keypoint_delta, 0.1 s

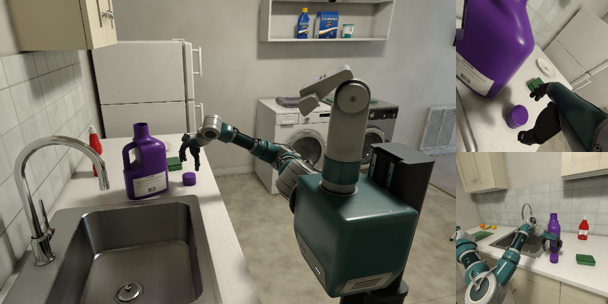R -157 490 1090, -8 99 9, -68 -13 72, 76, tips 15 1 124, 24 92 125, 6 92 125, -10 40 66, -22 39 60. Camera 759, 0 38 93, 100 0 0

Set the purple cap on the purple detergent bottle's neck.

R499523506501501499496498506t500500500i500500500m500500500r500500500l501501499
